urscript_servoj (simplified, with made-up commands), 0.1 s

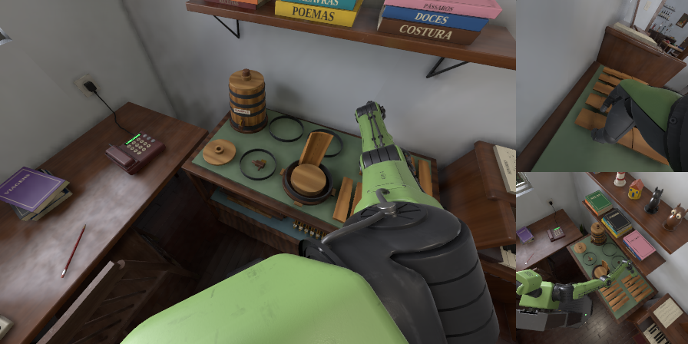R joints 34 48 37 -83 113, 386 -716 824, 14 -17 -98, -78 -62 -1, 24, tips 16 19 124, 16 74 125, 6 43 74, -10 40 65. Torso joints 696. Base. Camera 114 -29 1438, 50 -22 -84, -41 -91 0
servoj([0.5876, 0.8433, 0.6372, -1.4572, 1.9788])
rq_move(191)
set_thumb([0.016, 0.019, 0.124])
set_index([0.016, 0.074, 0.125])
set_middle([0.006, 0.043, 0.074])
set_ring([-0.010, 0.040, 0.065])
set_torso([0.696])
set_base([0.000, 0.000, 0.0000])

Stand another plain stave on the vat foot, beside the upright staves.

servoj([0.5570, 0.8320, 0.6435, -1.4215, 2.0198])
rq_move(185)
set_thumb([0.014, 0.018, 0.124])
set_index([0.014, 0.075, 0.125])
set_middle([0.006, 0.044, 0.074])
set_ring([-0.010, 0.040, 0.066])
